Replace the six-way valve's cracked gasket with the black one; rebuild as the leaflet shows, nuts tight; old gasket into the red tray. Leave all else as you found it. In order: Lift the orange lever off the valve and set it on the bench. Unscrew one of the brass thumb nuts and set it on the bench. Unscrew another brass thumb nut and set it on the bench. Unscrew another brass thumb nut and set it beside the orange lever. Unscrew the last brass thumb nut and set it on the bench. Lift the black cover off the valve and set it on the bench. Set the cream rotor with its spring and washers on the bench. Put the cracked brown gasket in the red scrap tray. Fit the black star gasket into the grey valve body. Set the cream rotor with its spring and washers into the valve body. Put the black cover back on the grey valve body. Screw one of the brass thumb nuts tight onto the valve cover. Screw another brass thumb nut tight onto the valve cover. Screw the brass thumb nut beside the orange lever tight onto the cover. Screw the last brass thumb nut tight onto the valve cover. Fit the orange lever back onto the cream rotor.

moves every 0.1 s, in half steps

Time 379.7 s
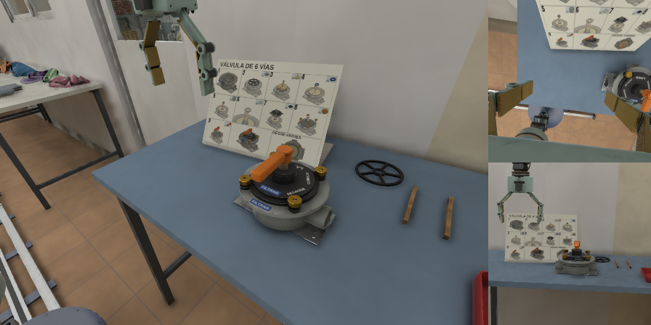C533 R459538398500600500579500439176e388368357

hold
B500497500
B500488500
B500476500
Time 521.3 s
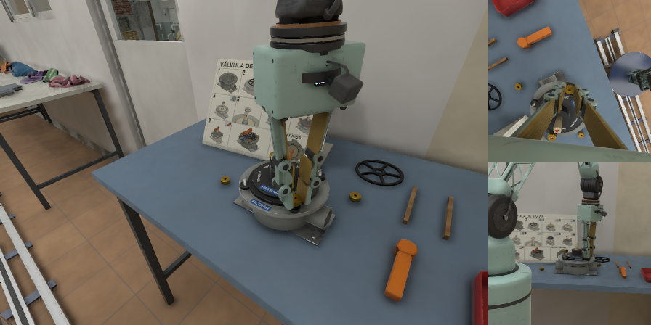C533 R520568332500600500407500462022e463382311

R500500500500422500500
R500498500500420500500
R500498500500420500500
R500498500500420500500
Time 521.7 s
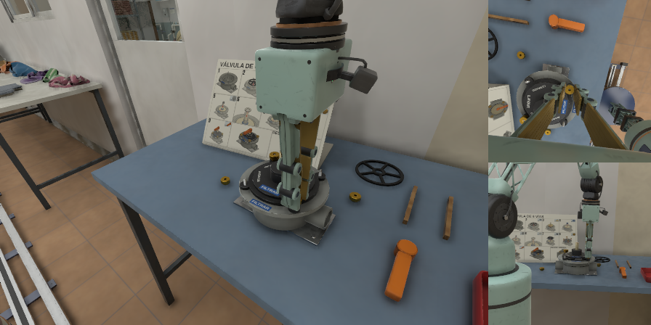C533 R520568332500600500446500416022e463382311

R500498500500422500500
R500498500500422500500
R500498500500420500500
R500498500498420499500
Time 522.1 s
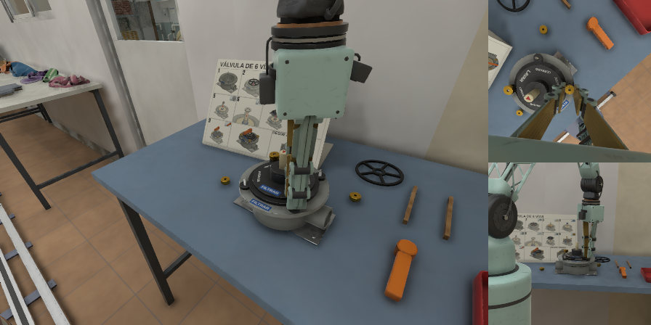C533 R520568332500600500504500400022e463382311

R500498500498420499500
R500498500500420500500
R500498500499420502500
R500498500498420499500
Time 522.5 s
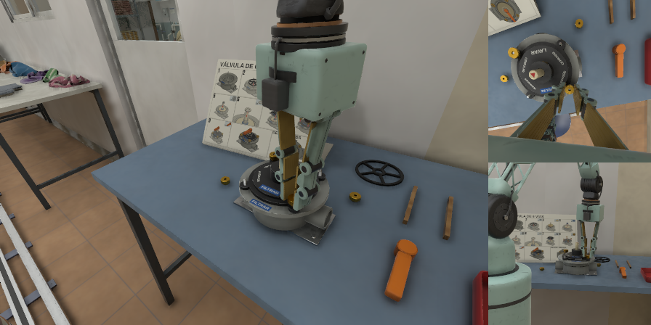C533 R520568332500600500561500421022e463382311

R498496499500420500500
R498496499500420500500
R500496500500420500500
R500496500500420500500
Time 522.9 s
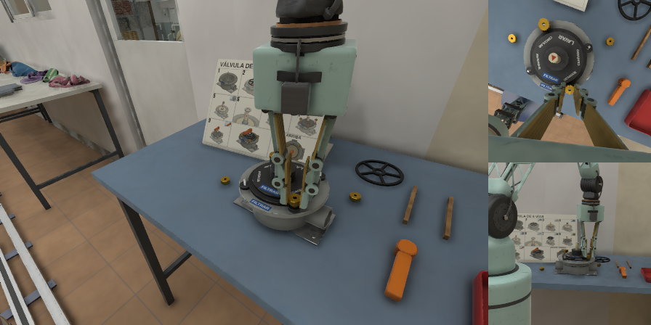C533 R520568332500600501595500470022e463382311

R500496500500420500500
R500496500498420499500
R500496500498420499500
R500496500500420500500
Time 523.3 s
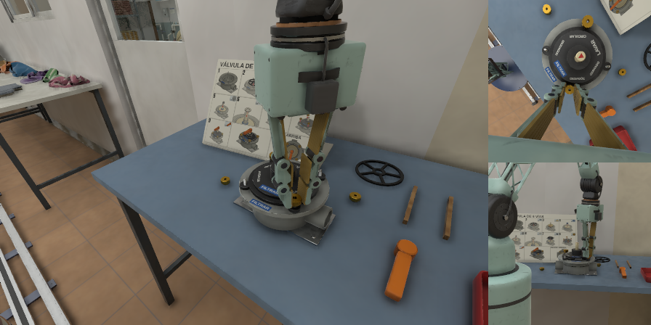C533 R519568332500600500595500531022e463382312

R500496500500420500500
R500496500500422500500
R500494500498420499500
R501498498500420500500
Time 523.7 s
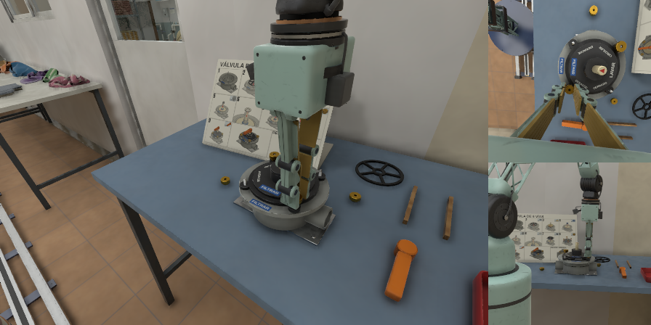C533 R519567332500600500560500580022e462382311

R500500500500422500500
R500500500500422500500
R500500500500420500500
R500500500500432500500
